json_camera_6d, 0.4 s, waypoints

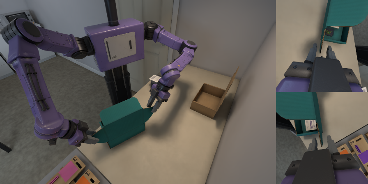R -202 205 591, 45 46 76, 50 58 -65, 36. L 75 84 699, -36 82 45, -50 -58 64, 36. Base. Camera 725, -6 -73 -68
{"right": {"position": [-0.202, 0.205, 0.591], "rotation": [0.741, -0.671, -0.029, 0.499, 0.578, -0.646], "gripper": 0.036}, "left": {"position": [0.075, 0.084, 0.699], "rotation": [-0.785, -0.008, -0.620, -0.502, -0.579, 0.643], "gripper": 0.036}, "base": [0.000, 0.000, 0.000]}

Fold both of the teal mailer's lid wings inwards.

{"right": {"position": [-0.207, 0.204, 0.593], "rotation": [0.745, -0.666, -0.035, 0.483, 0.576, -0.660], "gripper": 0.000}, "left": {"position": [0.072, 0.086, 0.696], "rotation": [-0.795, -0.019, -0.606, -0.486, -0.576, 0.657], "gripper": 0.000}, "base": [0.000, 0.000, 0.000]}
